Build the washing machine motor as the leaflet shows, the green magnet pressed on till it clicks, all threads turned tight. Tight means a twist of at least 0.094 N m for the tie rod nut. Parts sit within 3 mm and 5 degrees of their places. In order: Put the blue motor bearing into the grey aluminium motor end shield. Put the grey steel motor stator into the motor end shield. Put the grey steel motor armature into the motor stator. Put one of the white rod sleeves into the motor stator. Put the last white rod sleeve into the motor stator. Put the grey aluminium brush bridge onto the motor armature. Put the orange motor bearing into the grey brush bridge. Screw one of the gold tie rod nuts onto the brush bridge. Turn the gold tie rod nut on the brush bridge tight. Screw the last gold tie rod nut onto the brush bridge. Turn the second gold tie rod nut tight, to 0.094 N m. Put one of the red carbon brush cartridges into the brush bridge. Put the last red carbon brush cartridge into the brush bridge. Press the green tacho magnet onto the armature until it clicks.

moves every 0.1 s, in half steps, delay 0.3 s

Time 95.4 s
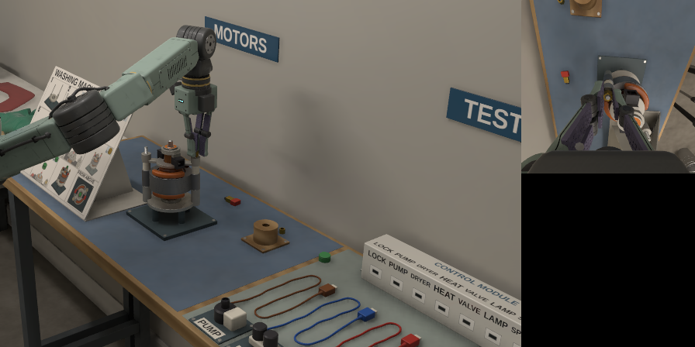C522 R464651652500600500415500447012e420610576

R499500502500618500500e500500500
R499500502500616500500e500500500
R499500502500614500500e499498502
R499500502500614500500e499498502
R502500501500616500500e499498502
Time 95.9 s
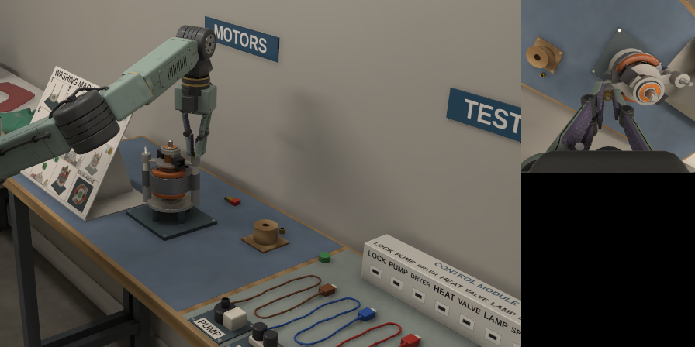C522 R464651652500600500412500547012e421611575

R502500501500616500500e500498500
R502500501500616500500e504506500
R502500501500614500500e501498503
R502500501498614499500e501500503
R502500501498616499500e499496502
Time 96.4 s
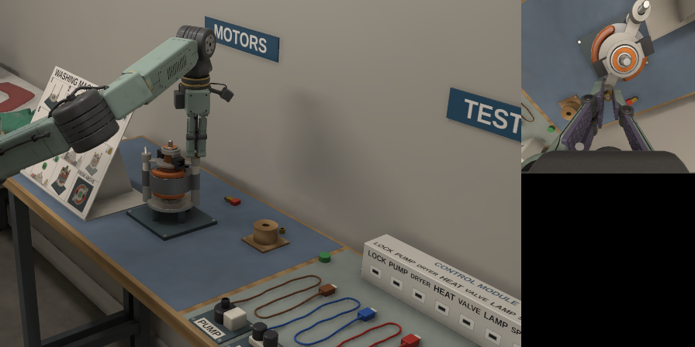C522 R464651652500600500497500600012e421611575

R502500501500614500500e502502501
R503500499500618500500e497494501
R503500499500614500500e502502501
R503500499500610500500e499498502
R501500498500600500500
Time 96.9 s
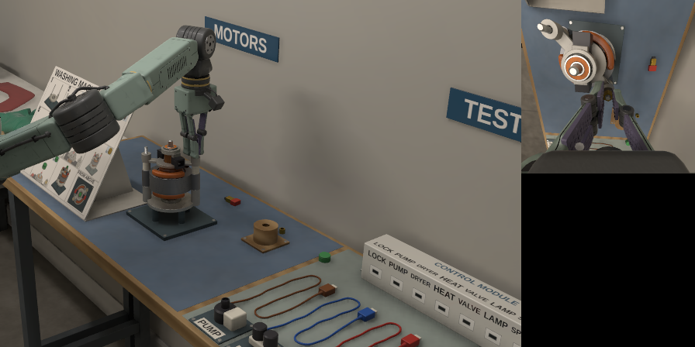C522 R464651652500600500578500562012e421611576

R501500498500572500500e496492500
R501500498500536500500
hold
hold
R501500498500500500511
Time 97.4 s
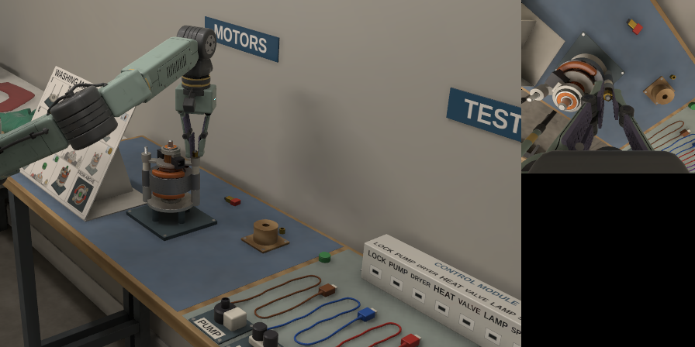C522 R464651652500600500599500483012e420610576

hold
hold
hold
R499500502500492500500
R499500502500464500500
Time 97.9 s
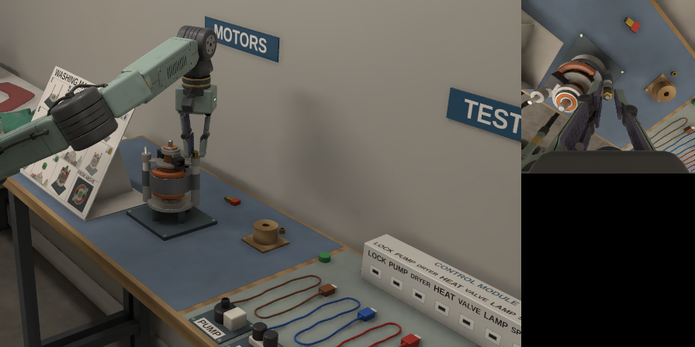C522 R465651652500600500598500482023e420610576

R500500500500430500500
R500500500500404500500
R499500502500392500500e521538502
R500500500498386499500
R498500499500384500500
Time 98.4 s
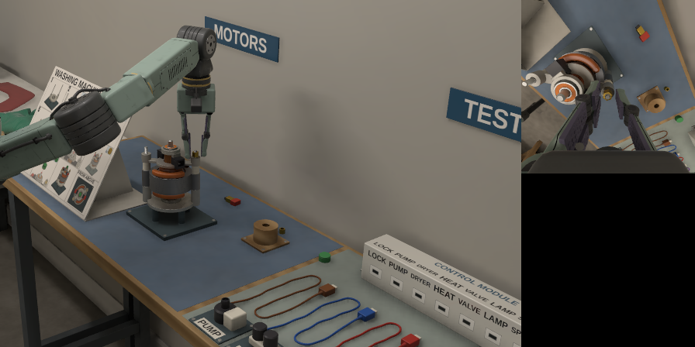C522 R465651652500600500597500526023e422613576

R498500499500386500500e506512501
R500500500500386500500e502504501
R500500500500386500500e496492500
R500500500500384500500
R498500499500382500500e498496499
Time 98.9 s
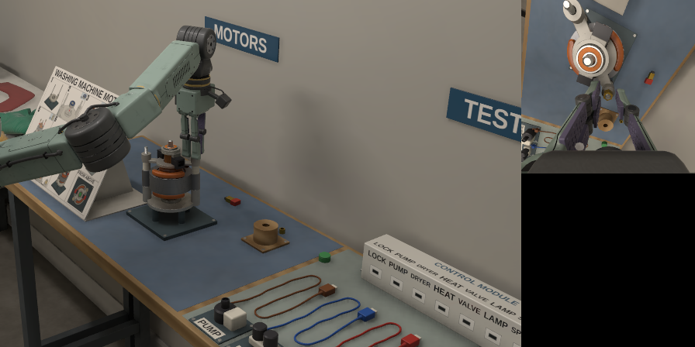C522 R464651652500600500536500593023e425620576

R500500500500386500500e499500497
R500498500500386500500e501502498
R500500500500386500500e500500500
R500500500500384500500e498500499
R501500498500384500500e496494498
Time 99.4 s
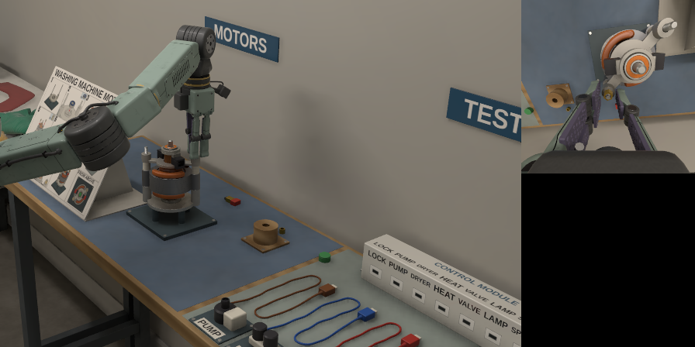C522 R464651652500600500431500572023e425620576

R500500500502384501500
R500500500500386500500e498498499
R500502500500384500500e500500500
R501498498500384500500e499496502
R500500500500386500500e500500500
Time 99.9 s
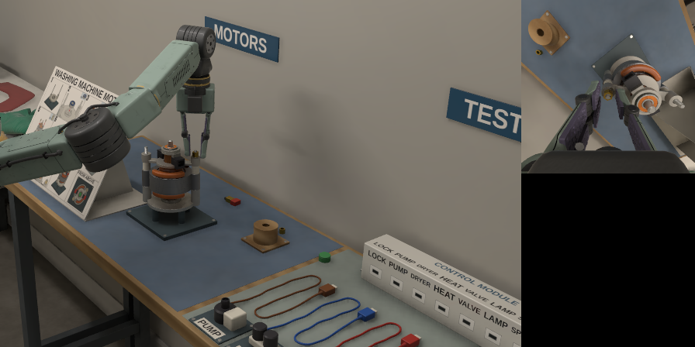C522 R464651652500600500403500476023e425620576

R500500500500386500500e497494501
R500500500500384500500e499496502
R502498501500386500500e504506502
R502500501500394500500e500498500
R500500500500408500500
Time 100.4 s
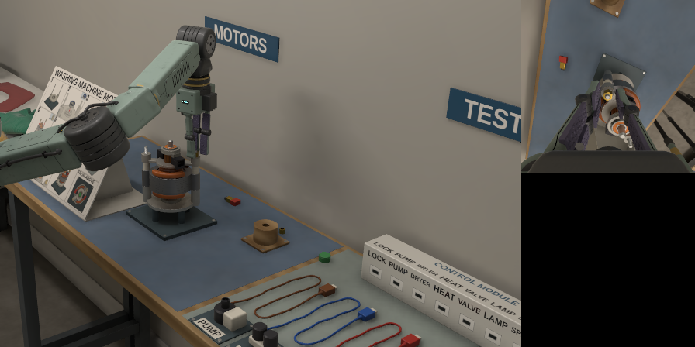C522 R464651652500600500472500404023e425619576

R500500500500444500500
hold
hold
hold
R498500499500500500477
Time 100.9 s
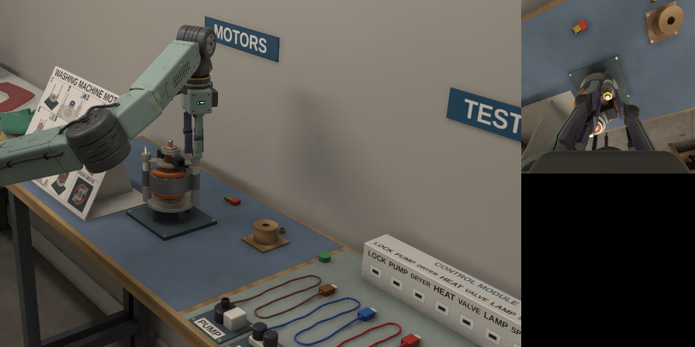C522 R465651652500600500535500406023e426620576

hold
R500500500
hold
hold
hold
R502500501500506500500
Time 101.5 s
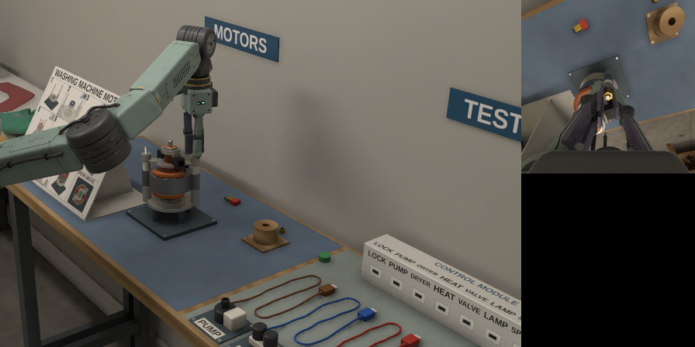C522 R464651652500600500535500406013e426620576

R502500501500536500500e490482497
R500500500500570500500
R500500500500596500500
R500498500500610500500
R500498500498614499500
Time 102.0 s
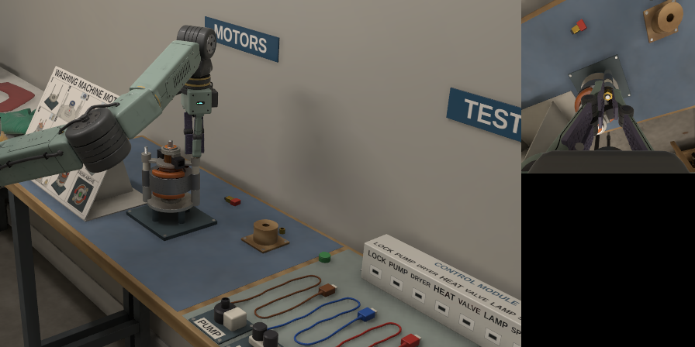C522 R464651652499600500519500402011e424617576

R500498500498616499500e486476501
R500498500498614499500e493488501
R500500500500614500500e498496499
R500500500500616500500e498496499
R501500498500614500500e503506499
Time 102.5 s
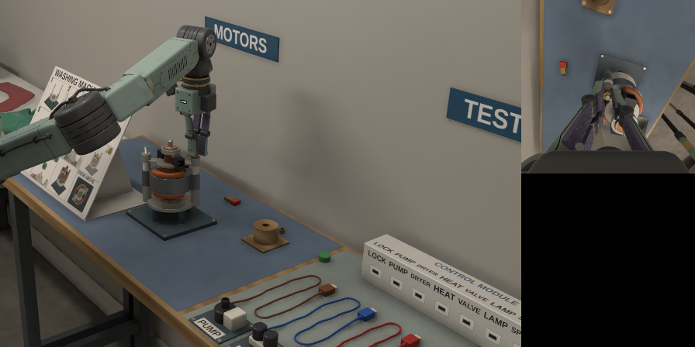C522 R464651652500600500428500431011e421611576

R501500498500616500500e498498499
R500500500500614500500e502502501
R500500500498616499500e497494501
R500500500498616499500e502502501
R500500500500614500500
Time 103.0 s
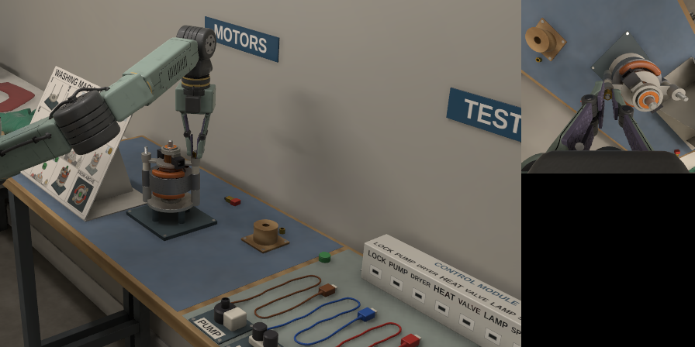C522 R464651652500600500404500528011e421611575

R500498500500616500500e500502500
R500498500500614500500e502504501
R500498500499616502500e504508500
R500498500499618502500e499496502
R500500500500616500500e502500501
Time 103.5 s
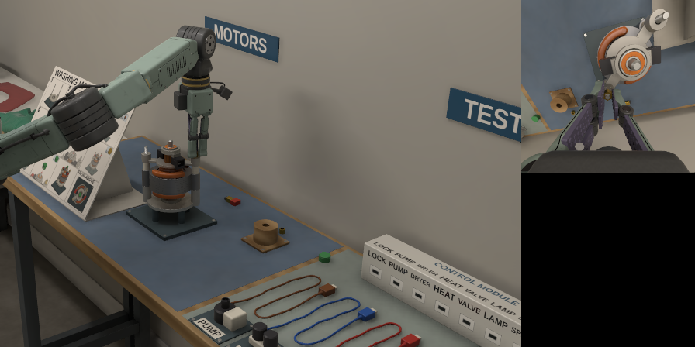C522 R464651652500600500466500594011e420610575

R500500500500614500500e499496502
R500500500500616500500e502502501
R500500500500616500500e499496502
R500500500500614500500e501500503
R500500500500606500500
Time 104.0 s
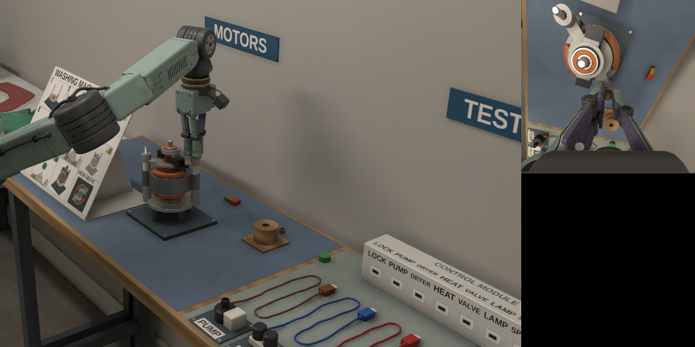C522 R464651652500600500571500570011e421611576

R500498500499588502500e496492503
R500498500500556500500
R500498500500520500500
hold
hold
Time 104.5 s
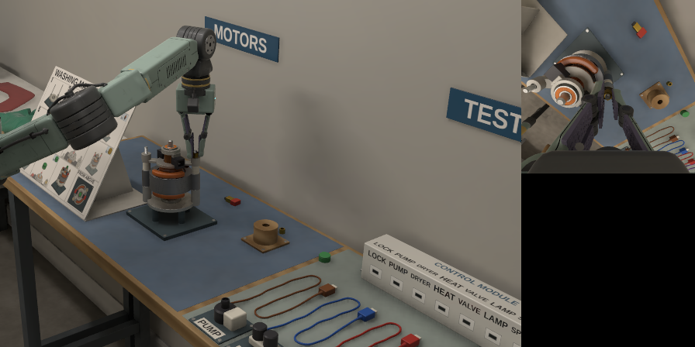C522 R465651652500600500599500487011e420609576

hold
hold
hold
hold
R500496500500500500512
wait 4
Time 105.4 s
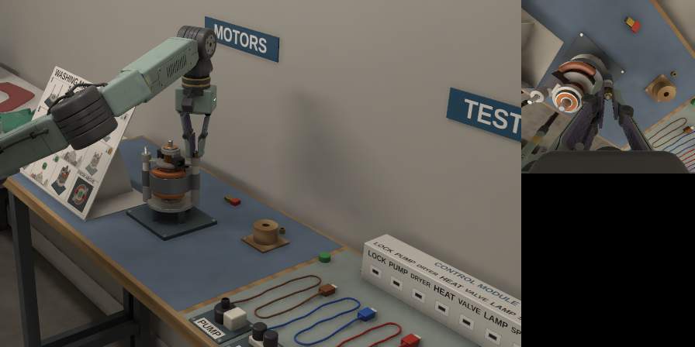C522 R465651652500600500599500483015e420609576

hold
R500500500500480500500
R500500500500446500500e514524499
R500502500500416500500
R499502502500396500500
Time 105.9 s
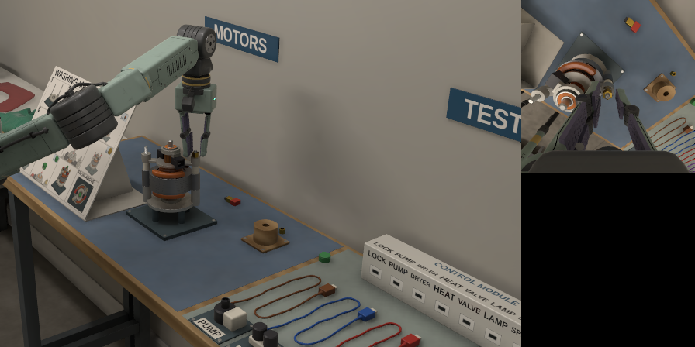C522 R465650652500600500599500488023e420609576

R499500502500388500500
R500500500500384500500
R501500498500386500500
R498500499500386500500e504508502
R497500501500386500500e497496501
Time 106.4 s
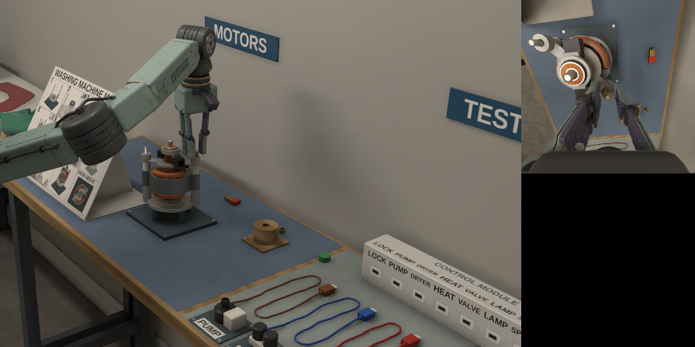C522 R464651652500600500570500571023e425618576

R498500499500384500500e496490500
R500500500500384500500
R501500498500388500500e500498500
R500500500500384500500
R500498500500382500500e498496499
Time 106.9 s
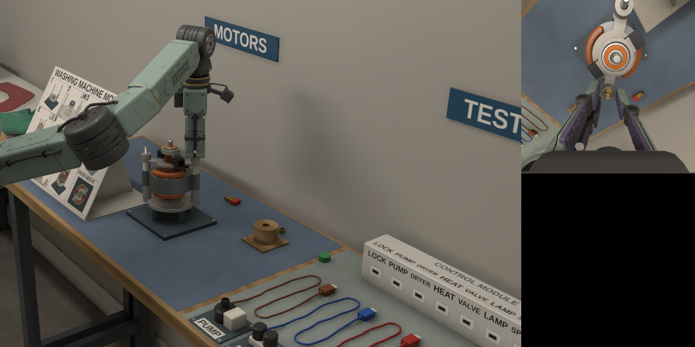C522 R464650652500600500475500597023e425619576

R500500500500384500500e500500500
R501500498500384500500e493490496
R500500500500384500500e498500499
R500500500500386500500e500502500
R500500500500386500500e502502501
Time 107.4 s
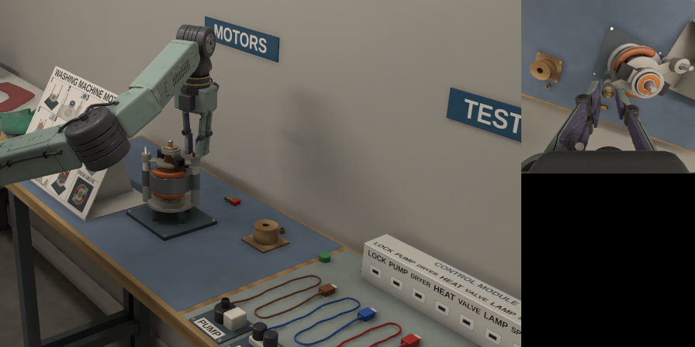C522 R464651652500600500404500527023e425619576

R501500498500384500500e504508500
R500500500500386500500e500498500
R502500501500384500500e501498503
R500498500500382500500e496490500
R500500500500384500500
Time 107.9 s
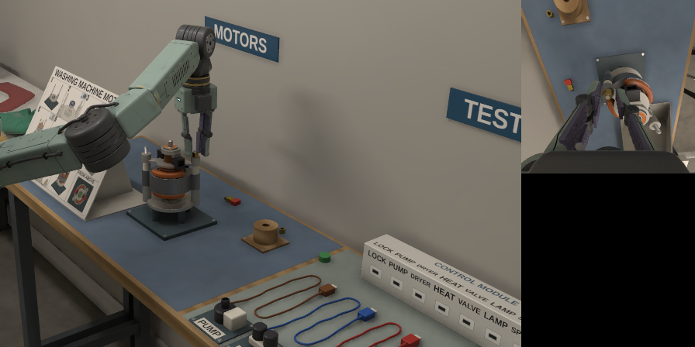C522 R464651652500600500428500431023e425620576

R500500500500392500500e501498503
R502502501499400502500e497494501
R500498500500426500500
R500500500500466500500
R500500500500490500500
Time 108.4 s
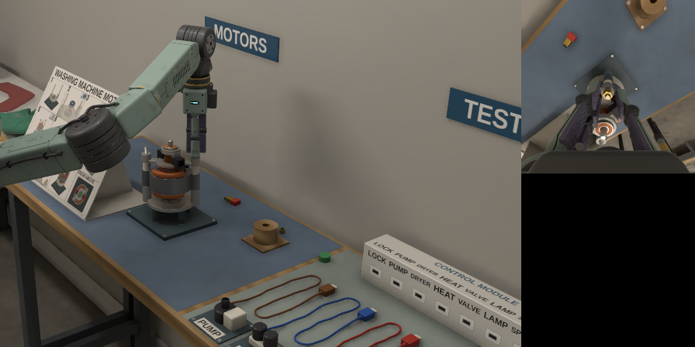C522 R465650652500600500511500401023e425620576

hold
hold
R500500500500502500477
hold
R500500500500500500500
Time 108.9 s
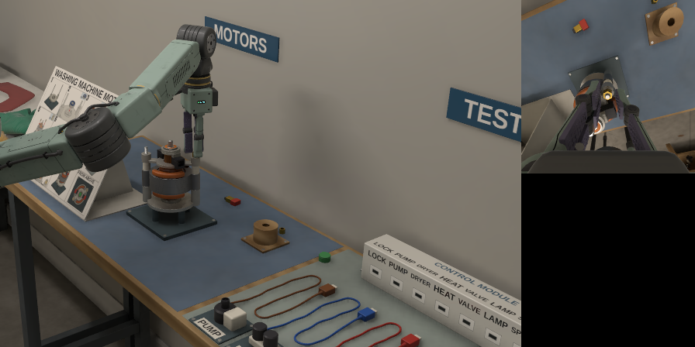C522 R465650652500600500535500406023e425620576

hold
hold
hold
hold
hold
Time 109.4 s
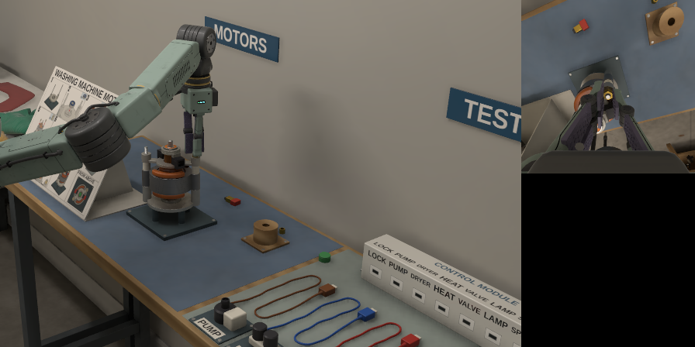C522 R464650652500600500535500406012e425620576

R501500498500512500500
R501500498500536500500
R501500498500564500500
R501500498500588500500
R501500498500604500500
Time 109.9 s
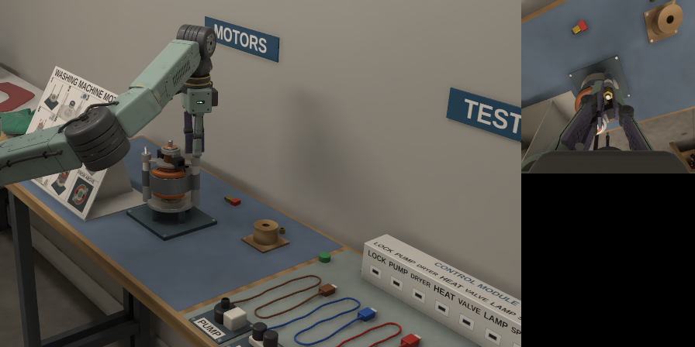C522 R464650652500600500528500404012e425619576

R501500498500610500500e479460498
R501500498500608500500e484470501
R500500500498610499500e493488501
R500500500498602499500
R500500500500582500500e498498499
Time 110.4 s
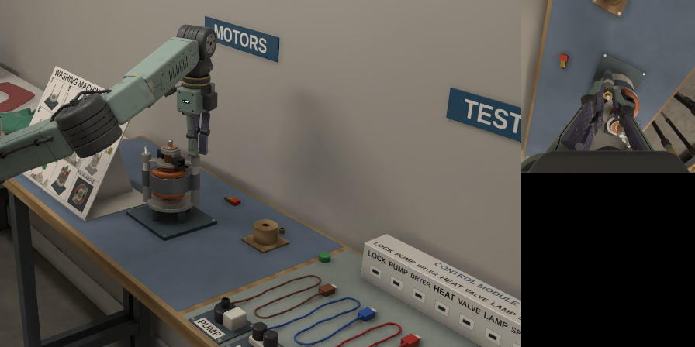C522 R464650652500600500440500420012e421611575

R501500498500552500500e507512499
R501500498500524500500
hold
hold
R500500500500520500500
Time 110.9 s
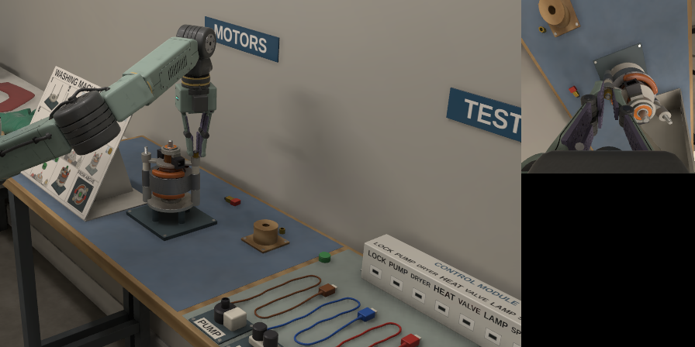C522 R464650652500600500405500470012e421612576

R500500500500542500500
R500500500500566500500e500500500
R500500500500582500500e502502501
R500500500500590500500e500500500
R500500500500592500500e502502501
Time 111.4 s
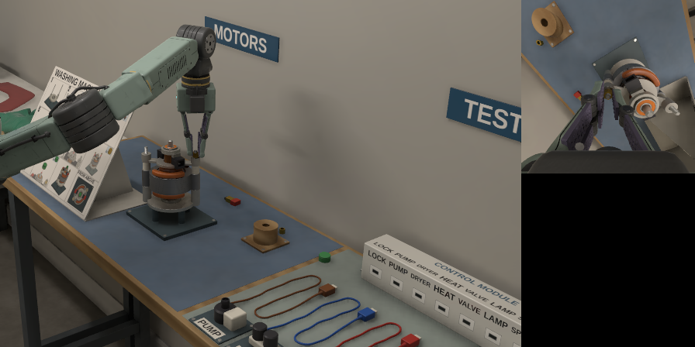C522 R464650652500600500400500497012e421611575

R500500500500592500500
R500500500500592500500e502502501
R500500500500592500500
R500500500500590500500e502504501
R500500500500590500500e504504502
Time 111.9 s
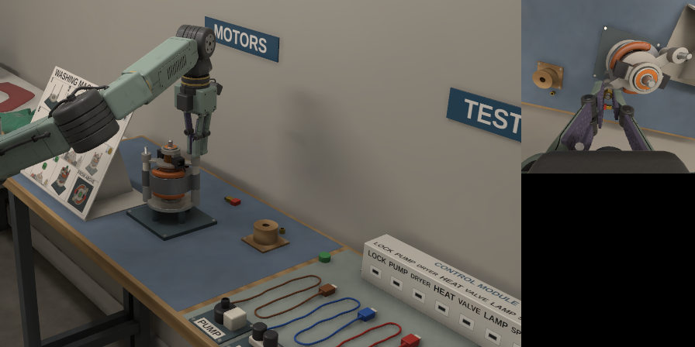C522 R464650652500600500430500571012e421611575

R500500500500590500500e499496502
R500500500500592500500e502502501
R500500500500590500500
R500500500500576500500
R500500500500558500500e499496502
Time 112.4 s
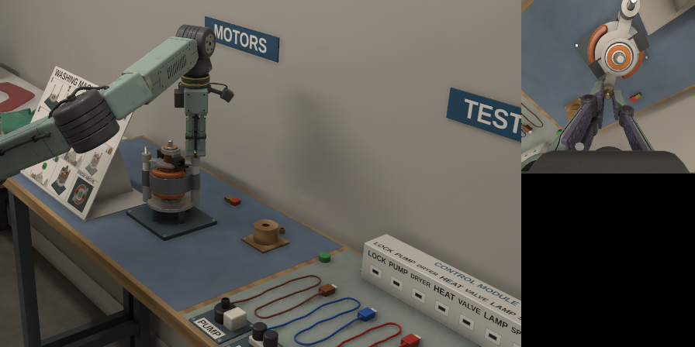C522 R464650652500600500505500600012e421611576

R500500500500532500500
hold
R500500500500502500500
hold
R500500500500504500500
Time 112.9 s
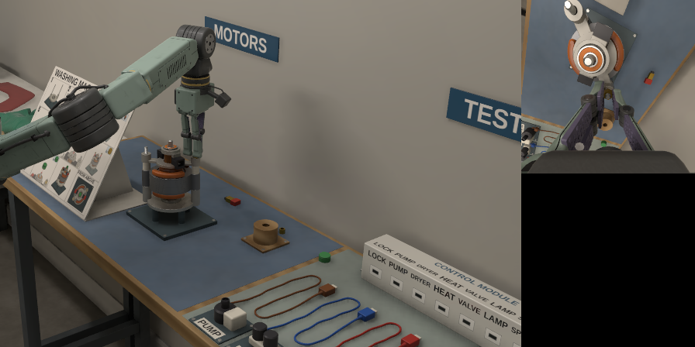C522 R464651652500600500546500589012e420610576

R500500500500524500500
R500500500500546500500e502502501
R500500500500556500500e509512500
R500500500500554500500
R500500500499534502500
hold
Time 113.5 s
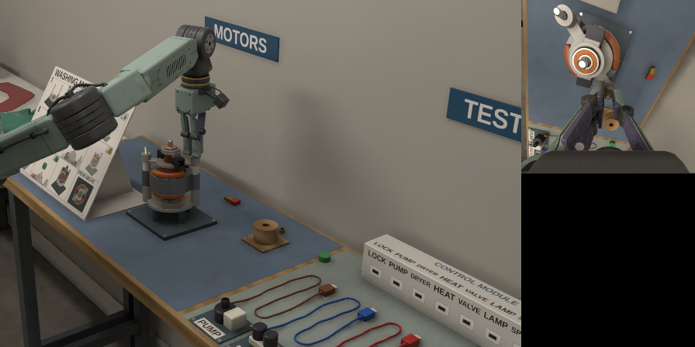C522 R464651652500600500559500580012e420610576

hold
R498500499500500500500
hold
R498500499500512500500
R498500499500534500500e504510500
R498500499500552500500e507514499
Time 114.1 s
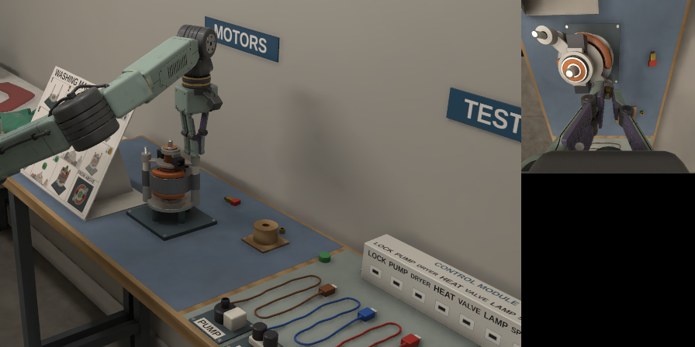C522 R465651652500600500578500562012e420610576

R498500499499558502500
R498500499499546502500
R498500499500524500500
R498500499500508500500
hold
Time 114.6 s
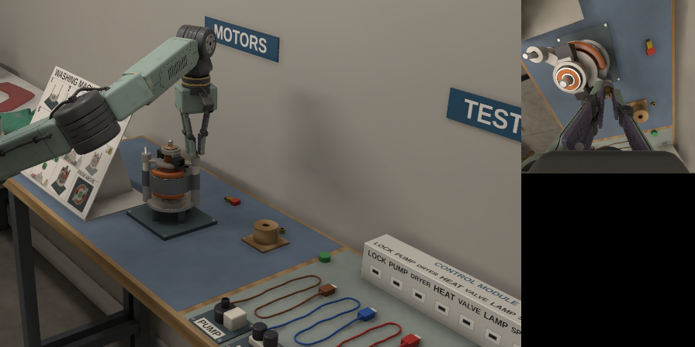C522 R465651652500600500593500536012e421611576

hold
R500500500499524502500
R500500500499546502500e502502501
R500500500500558500500e507512499
R500500500500554500500
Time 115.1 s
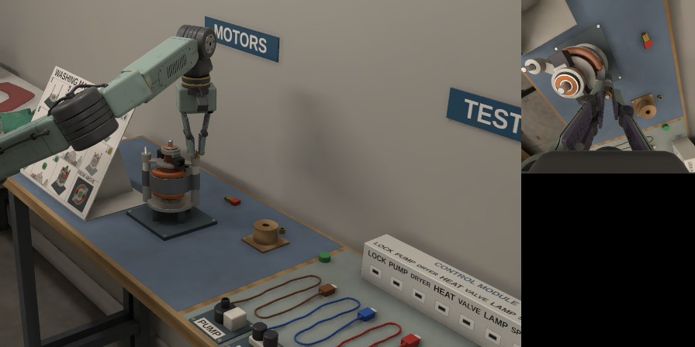C522 R465651652500600500597500524011e420609576

R500500500500534500500
R500500500500514500500
hold
hold
hold
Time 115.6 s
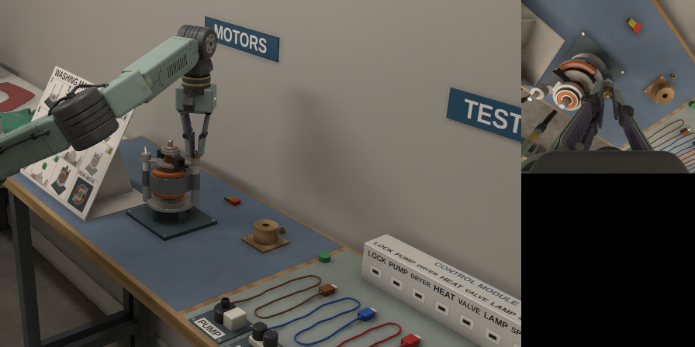C522 R464651652500600500599500485011e420609576

hold
R500502500
hold
hold
R500502500500500500512
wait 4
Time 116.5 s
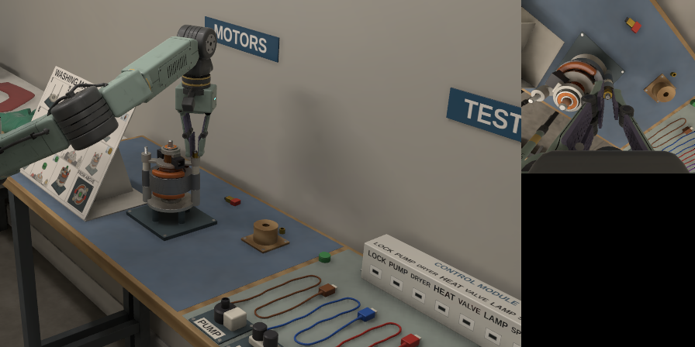C522 R464651652500600500599500484016e420609576

hold
R500500500500486500500
R500500500500462500500
R500500500500434500500
R500500500500408500500
R499500502500392500500e521540500
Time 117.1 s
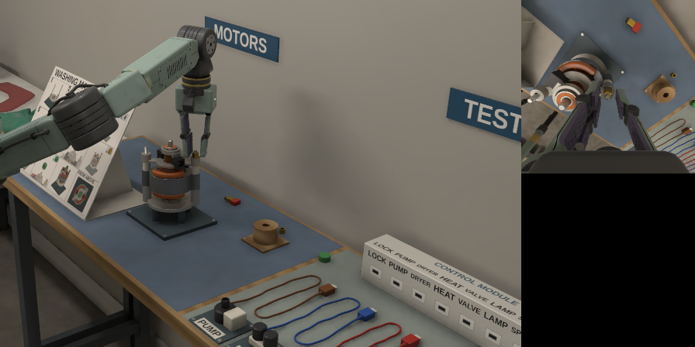C522 R464651652500600500600500491023e421611576

R500500500500388500500
R500500500500386500500
R498500499500388500500e503508499
R498500499500386500500
R498498499500386500500e498496499
